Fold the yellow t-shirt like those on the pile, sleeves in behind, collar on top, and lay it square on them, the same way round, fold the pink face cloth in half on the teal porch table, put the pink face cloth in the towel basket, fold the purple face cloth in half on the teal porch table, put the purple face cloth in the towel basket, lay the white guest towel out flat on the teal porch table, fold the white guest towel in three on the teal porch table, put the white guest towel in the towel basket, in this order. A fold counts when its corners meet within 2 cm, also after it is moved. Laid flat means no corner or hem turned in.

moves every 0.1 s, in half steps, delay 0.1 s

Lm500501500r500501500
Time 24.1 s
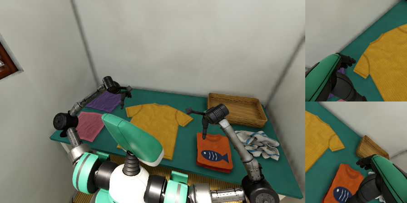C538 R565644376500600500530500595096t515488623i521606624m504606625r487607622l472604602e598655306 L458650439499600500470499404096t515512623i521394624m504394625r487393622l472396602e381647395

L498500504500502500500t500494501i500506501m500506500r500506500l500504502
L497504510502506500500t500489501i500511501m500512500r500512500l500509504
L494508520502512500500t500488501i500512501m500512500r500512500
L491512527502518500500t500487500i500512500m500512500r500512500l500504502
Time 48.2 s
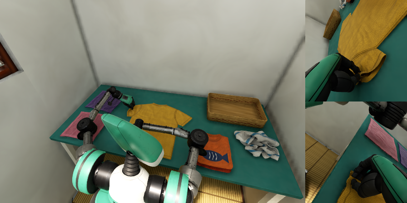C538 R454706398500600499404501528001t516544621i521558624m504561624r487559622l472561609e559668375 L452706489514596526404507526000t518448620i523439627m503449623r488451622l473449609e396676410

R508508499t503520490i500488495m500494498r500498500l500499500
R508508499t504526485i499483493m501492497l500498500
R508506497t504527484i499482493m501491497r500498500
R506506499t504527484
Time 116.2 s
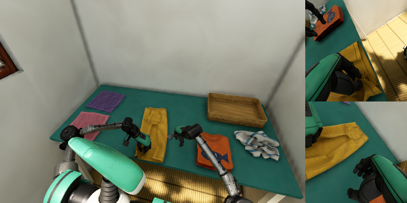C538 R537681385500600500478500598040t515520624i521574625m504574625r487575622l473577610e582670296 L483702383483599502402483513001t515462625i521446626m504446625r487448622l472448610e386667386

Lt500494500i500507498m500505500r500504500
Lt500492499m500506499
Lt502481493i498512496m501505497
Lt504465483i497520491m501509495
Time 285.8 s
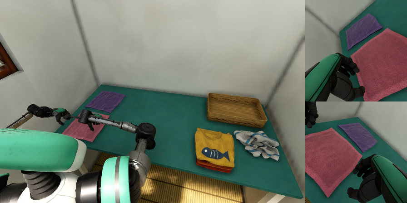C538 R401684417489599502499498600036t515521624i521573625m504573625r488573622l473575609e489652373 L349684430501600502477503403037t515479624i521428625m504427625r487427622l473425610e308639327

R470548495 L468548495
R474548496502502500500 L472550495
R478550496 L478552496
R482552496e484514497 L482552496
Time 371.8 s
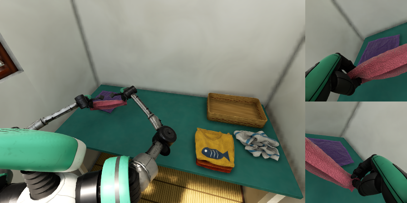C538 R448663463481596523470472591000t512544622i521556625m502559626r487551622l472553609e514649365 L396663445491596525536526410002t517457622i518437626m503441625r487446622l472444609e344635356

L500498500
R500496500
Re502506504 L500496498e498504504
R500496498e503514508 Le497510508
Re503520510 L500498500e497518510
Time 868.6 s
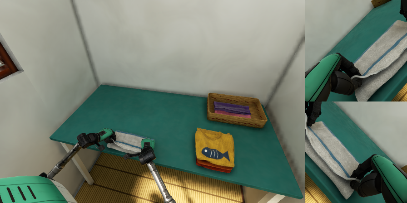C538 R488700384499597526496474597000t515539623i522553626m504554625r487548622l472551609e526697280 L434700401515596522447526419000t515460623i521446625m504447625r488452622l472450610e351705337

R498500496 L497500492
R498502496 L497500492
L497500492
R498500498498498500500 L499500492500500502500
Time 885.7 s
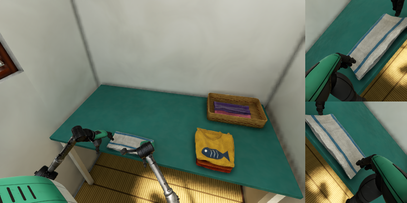C538 R488693370500600498496502600096t515488623i521604625m504606626r487607622l471605602e527690285 L426693387499600498445498416096t515512623i521394624m504394626r487393622l472396602e354699342

R498516496520502502500 L498516498515502489500
R496518496520502502500 L498516500517502488500
R496518496522502500500 L498518500519502488500
R498518496522502500500 L496518500519502488500
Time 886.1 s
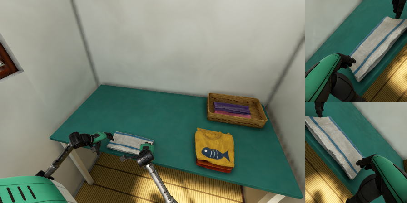C538 R488696369500599513498487599096t515488623i521604625m504606626r487607622l471605602e529695276 L427696388507599510444513418096t515512623i521394624m504394626r487393622l472396602e347705336

R497518494522502500500 L496518500519502486500
R496516496522502500500 L498516500519502486500
R498516496524502500500 L498516500519502488500
R498516496524502502500 L498516500519502488500
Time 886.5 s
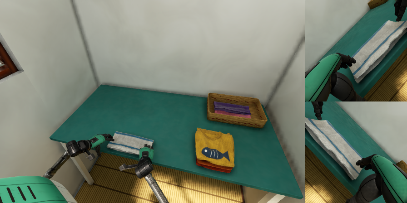C538 R487700369500596529499471596096t515488623i521604625m504606626r487607622l471605602e531699267 L426700388517595524445530422096t515512623i521394624m504394626r487393622l472396602e340710328

R498518498522502502500 L498518500517502488500
R498520500520502500500 L500520500517502488500
R500522502520500500500 L502524502517502488500
R502526502520500500500e497512462 L502526502515500489500
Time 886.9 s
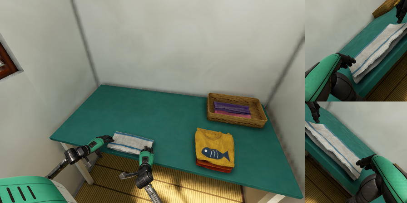C538 R487704369500590544501456590096t515488623i521604625m504606626r487607622l471605602e531703258 L427703389526589537448545428096t515512623i521394624m504394626r487393622l472396602e335714319

R500526502516500499500e495512467 L500526502513500491500
R500526500512500501500e492512475 L500526500511500493500
R500524500506500501500 L500524500
R500520500 L500522500
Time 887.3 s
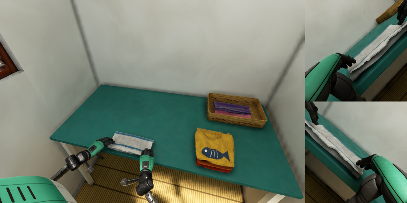C538 R487709370500584554500446584096t515488623i521604625m504606626r487607622l471605602e529705252 L427709389532584544451554432096t515512623i521394624m504394626r487393622l472396602e332717312

R500514500 L500514500
R500510500 L500510498
R500506500
R500504500500500500500i500502499 L500502500
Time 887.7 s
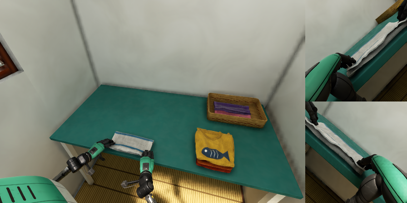C538 R487712370500584554500446584096t515488623i521605625m504606625r487607622l471605602e529706252 L427712389532584544451554432096t515512623i521394624m504394626r487393622l472396602e332717311

R500502500
hold
hold
L500500500
R500504500i500503499 L500504500500500498500
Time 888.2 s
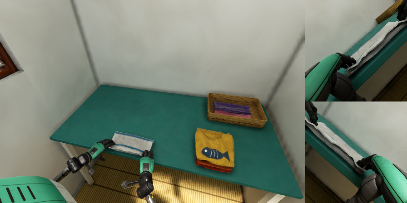C538 R487712370500584555500445584096t515488623i521605625m504606625r487607622l471605602e529706251 L427712389532584544451554432096t515512623i521394624m504394626r487393622l472396602e332717311

L500506500
L500504500
R500502500 L500504500
Rm500499500 Lm501500500
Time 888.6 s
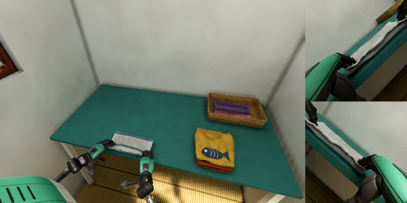C538 R487712370500584555500445584096t515488623i521608623m504607625r487607622l471605602e529706251 L427713389532583545451555432096t515512623i521394624m504393625r487393622l472396602e332718310

R500502500i500499500
Li499501500
Ri500499500 L500502500m500501500
R500504500502500500500 L498504498500502498500
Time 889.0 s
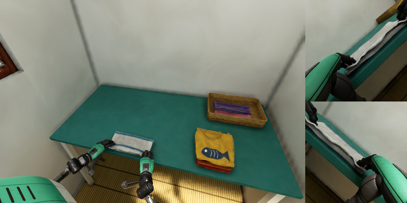C538 R487712370500584555500445584096t515488623i521605624m504607625r487607622l471605602e529706251 L427713389532583545451555432096t515512623i521394624m504393625r487393622l472396602e332718310

R500506498 L498504498502502498500m500502500
R498504496504500500500m500498500 L498504496504500498500
R498504496506500501500 L500502496504500496500
R498506496506500501500 L501502494505500494500
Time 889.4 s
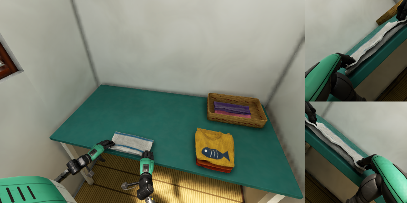C538 R487713370500581558500442581096t515488623i521605624m504607625r487607622l471605602e528707249 L427714389535581547452558434096t515512623i521393624m504392625r487393622l472396602e331718307

R496504496506500501500 L499504494506500497500i500502500m501503500
R496504496508500501500 L499504494506500497500i500504501
R496504496508500499500m501498501 L499504494507500495500i500505501
R497504494508500499500 L499504494507500495500i500506502m500502501
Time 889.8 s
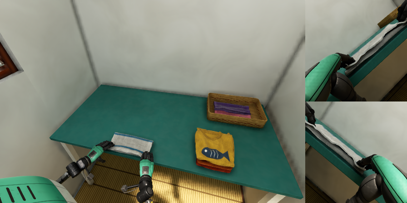C538 R487714369500578563500437578096t515488623i521605624m504607625r487607622l471605602e526709246 L427714388537578551454563437096t515512623i521396624m504394625r487393622l472396602e331720303

R497504494510500501500 L499506494507500495500i500507502
R497504494510500501500i500502499m500498501 L499506494509500495500i500508502
R496504496510500499500 L499504494509500495500i500508502
R496504496510500499500 L499506494507500495500i500509502
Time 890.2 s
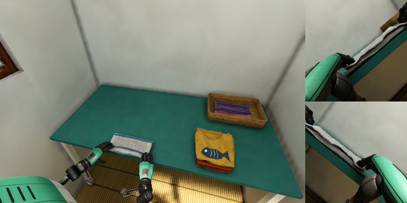C538 R486714368500573569500431573096t515488623i521604625m504606626r487607622l471605602e523712242 L426715386541572556457569442096t515512623i521400625m504395625r487393622l472396602e331722298

R496504496510500501500i500503498 L499506494507500495500i500509502
R499504494510500501500i500504498 L499506494509500495500i500509502
R497504494510500499500m500499500 L499506494509500493500
R496504496510500499500i500504498 L499506494507500493500
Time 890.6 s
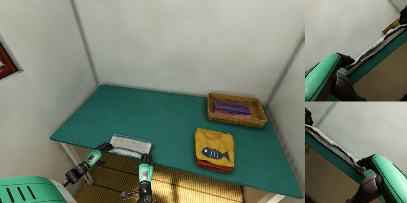C538 R485715367500568573500427568096t515488623i521606624m504606626r487607622l471605602e519715238 L426715385544567560461574446096t515512623i521402626m504395625r487393622l472396602e332723292

R496504496510500501500i500504498 L499508494507500495500m500499500
R498504496510500501500i500505497 L499508494506500497500
R498504496510500499500m500499499 L499506494506500497500
R498504496510500499500 L499506494507500495500i499507501
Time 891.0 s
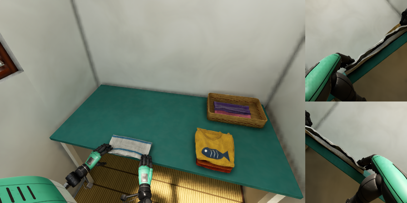C538 R485716366500562578500422562096t515488623i521607624m504606626r487607622l471605602e514719234 L426716384547562563464579450096t515512623i521402626m504394625r487393622l472396602e334725287

R498504498510500501500 L500506496507500495500
R498504498508500501500i501503498 L500506496506500497500
R498506498508500501500i501500500 L498506496506500497500
R498506498508500501500i500499500 L498506496506500497500
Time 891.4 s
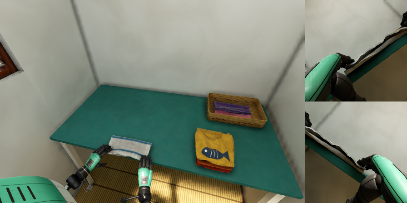C538 R485717366500557582500418557096t515488623i521606624m504606625r487607622l471605602e507722231 L426716383549556566467583454096t515512623i520402626m504394625r487393622l472396602e336726282

R498506498506500501500m499500501 L498504496504498496500
R498506498506502499500 L498504498504500496500
L500504498
R500504500502500500500i500503499 Li501506501
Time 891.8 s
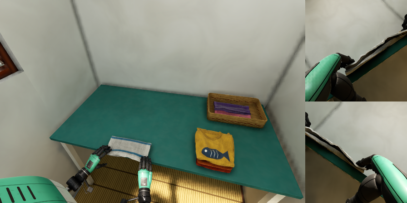C538 R484718365501554584500416554096t515488623i521604625m503607625r487607622l471605602e501725230 L426716383550553568469585457096t515512623i520403626m504394625r487393622l472396602e338727279

R500502500m500499500 L500504500500500500500
hold
hold
hold
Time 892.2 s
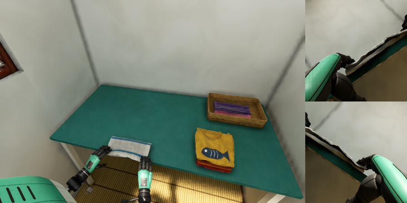C538 R484718365500553585500415553096t515488623i521606624m503607625r487607622l471605602e501725229 L426716383551552569469585458096t515512623i521403626m504394625r487393622l472396602e338727278

R500502500
Rm501498500
R500504500
hold
Ri501500500
R498502498m500497501
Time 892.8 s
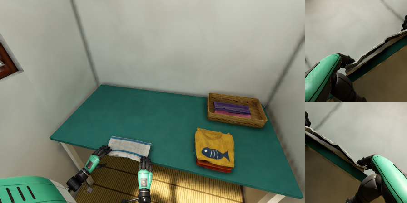C538 R484718365500553585500415553096t515488623i521607624m504608625r487607622l471605602e500725229 L426716383551552569469585458096t515512623i521403626m504394625r487393622l472396602e338727278

hold
R498502496i500499500
Rm500496501
hold
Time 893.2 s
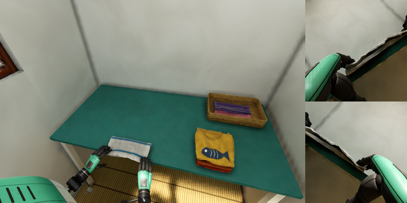C538 R484718364500553585500415553096t515488623i521605624m504607625r487607622l471605602e499725228 L426716383551552569469585458096t515512623i521403626m504394625r487393622l472396602e338727278

hold
Rm500496500
Li500506502
hold
Rm500496501
hold
Ri500502499 Li500505501
R500502502t500502501i500499500m500493501r500498500l501498501 L502502502t500499501i499506501m500502500r500502500l500501501
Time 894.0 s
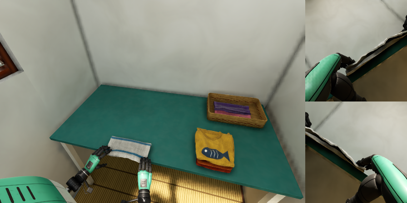C538 R484718364500553585500415553096t515488623i521605624m504607625r487607622l471605602e499725228 L426716382551552569469585458096t515512623i521403627m504394625r487393622l472396602e338727278

R500500504 L502500502i499505501
R502498504t500505501m500499500r500496500l500497502 L504498504t500496501i500506501m500504500r500504500l500502501
R502498504t500509502i500498500m500499500r500495500l500497502 Lt500497501i500505501l500502501
R502498504t500503501m500498500r500499500l500501500 L504500504t500496501i501499500m500504500r500504500
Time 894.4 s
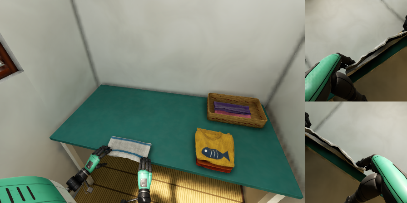C538 R484718365500553585500415553096t515492624i521602625m504605625r487602622l472602604e500725229 L426716383551552569469585458093t515509624i520405627m504398625r487397622l472398603e338727279

R500498504t500501500i500498500m500495500r500498500l500499501 L504498504t500493502m500501500r500506500l500504502
R500498504t500501500i500498500m500495500r500497500l500497501 Lt500499500i501497499m500502500r500501500l500499499
R502498504i500499499m500495500 L502496504t500498500i500497499m500501500r500504500l500502501
R502498504t500503500i500500499m500495500r500496500l500499501 L502496504t500493501i500501500m500503500l500503502
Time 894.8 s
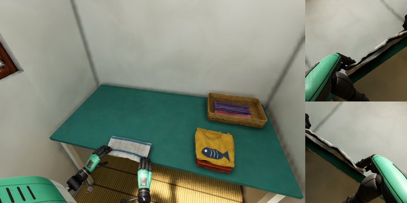C538 R484717365500553585500415553089t515495625i521598627m504601625r487599622l472598605e501725230 L427715383551553568469585457090t515505625i521401626m504400625r487401622l472399604e338727280

R500498504i500501499m500495500l500499501 L502496504t500498499i500502499m500504500
R500498504t500503499i500505498m500495500r500496500l500497502 L502496502t500498499i500503499m500505500r500503500l501504502
R500498504t499500500m500499500r500499500l500498501 L502496502t500500499i500502499m500505500
R500498504t500507501i500501500m500497500r500498500l500498501 L502496502t500497500i500504500m500505500r500504500l500503501
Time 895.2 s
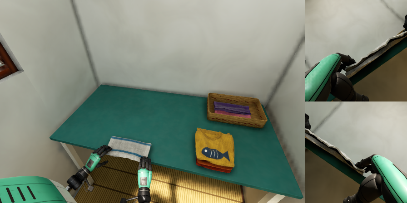C538 R484716366500553585500415553085t515498625i521598626m504598625r487596622l472596606e502725231 L427714384550553568469585457081t515501624i521404625m504405625r487405622l472404607e338727281

R500496504t500502500i500504499r500498500 L502496502i500502500m500501500r500505500l500504502
R502496504t500503499i500498499m500495500r500495500l500496502 L502494502t500490501i500505501m500502500
R502496502t500501499i500493499m500495500r500495500 L502496502t500496500i500504500m500504500l500501500
R500496502t500503499i500491499m500495500r500495500l500496502 L502496502t500497500i500504500m500505500r500503500l500503501
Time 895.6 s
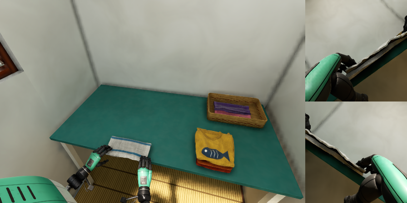C538 R484715367500553585500415553078t515502624i521596626m504594625r487592622l472593608e503725232 L428714384550553568469585457070t515494625i521409626m504408625r487410622l472408608e338727282

R500496502t500504500i500491499m500495500r500496500l501497501 L502496502t500499499i500503499m500505500
R500496502t500505500i500495500m500495500r500495500l501496501 L502496502t500498500i500504500m500505500r500504500l500504501
R500496502i500494500m500495500l500497500 L500496502t500499500i500501500m500501500r500505500l500505500
R500496504t500505500i500493500m500495500r500495500l499498500 L500496502t500492500i500505500m500503500r500506500l500505500
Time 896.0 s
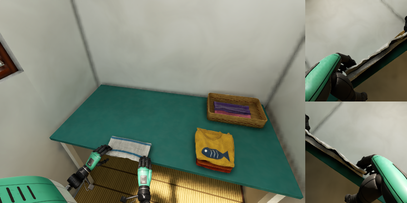C538 R484714367500553585500415553067t515507624i521589625m504590625r487586622l473586610e503724232 L428713385550553568469585457065t515493625i521413625m504413625r487414622l472413609e338727283

R500496504m500495500r500497500l499500499 L502496502t500499500i500502500r500502500l500502500
R500496502t500505500i500494500m500495500r500496500l499502499 L502496502t500497500i500505500m500505500r500503500l500502500
Ri500494500m500495500l499503498 L502496502t500498500i500505500m500505500
R500498502t500504500i500494500m500495500r500496500l499503498 L502496502t500496500i500505500m500505500r500504500l500503500
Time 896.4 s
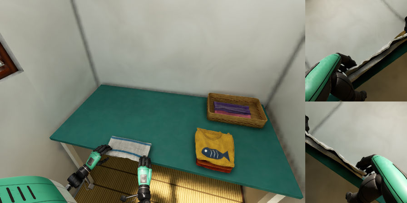C538 R484713368500553585500415553057t515512624i521584625m504585625r487582622l473582611e504724233 L428712385550553568469585457057t515489625i521417625m504417625r488418622l472417609e338727284

R500496502i500495500m500495500l499508498 L502496502t500496500i500504500m500505500
R500496502t500504500i500495500m500495500r500495500 L502496502t500496500i500505500m500505500r500504500l500504500
R500496504i500495500m500495500 L502496502t500499500i500501500m500501500r500505500l500505500
Ri500495500m500495500 Lt500492499i500505500m500503500r500505500l500505500
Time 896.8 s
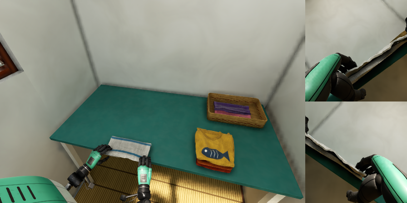C538 R484712368500553585500415553048t515517624i521579625m504580625r487577622l472590609e505724234 L429711386550553568469585457048t515484625i521422625m504421626r488424622l472422609e339727285

Ri500499500m500499500r500497500 Lt500499500i500502500r500501500l501500500
Rt500508500i500496500m500498500 Lt500494499i500504499m500503499r500503500l500503500
Rt500501500i500498500r500501500l500498500 Lt500502500i501500500m499501500r500498500l500498500
Rt500504500i500496500r500498500l500493500 Li500499500
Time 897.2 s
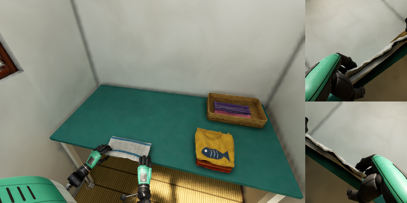C538 R484712368500553585500415553044t515520624i521579625m504580625r487576622l472588609e505724234 L429711386550553568469585457042t515481624i521424625m504423625r487424622l472423609e339727285

Rt500496500i500497500m500497500r500501500l500490500 Li500499500
Rt500497500m500496500
R500500500i500497500m500496500l500496500
R500498500i500496500m500495500
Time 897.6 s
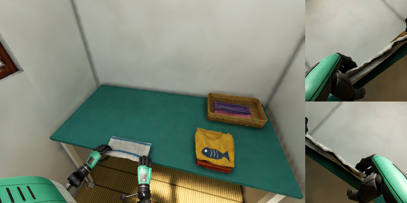C538 R484712368500553585500415553046t515518624i521578626m504579626r487577622l472580609e505724234 L428711386550553568469585457044t515482624i521423625m504423626r487423622l472421609e339727285

R500498500m500495499 Lm500501499
R500498500
R500498500m500496499 Li500501500
R502498502 Li500501501m501502500
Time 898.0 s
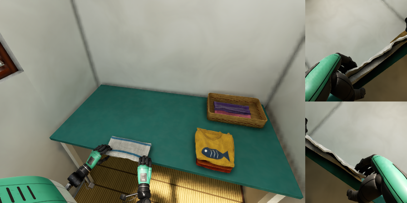C538 R484711368500553585500415553044t515517624i521576626m504576625r487577622l472579609e506724235 L428711386550553568469585457044t515483624i521423625m504423625r487423622l472421609e339727285

R502500504i501498499
R501500506
R501500508 Li500501500
R501500508m500499500
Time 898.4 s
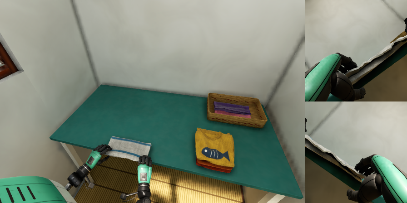C538 R484711370500553585500415553042t515517624i522574625m504574625r487577622l472579609e506724236 L428711386550553568469585457044t515483624i521424626m505424625r487423622l472421609e339727285

R501500506i499500500
R501502506i499501500m500501500
R501502506 Lm499501500
R502504504
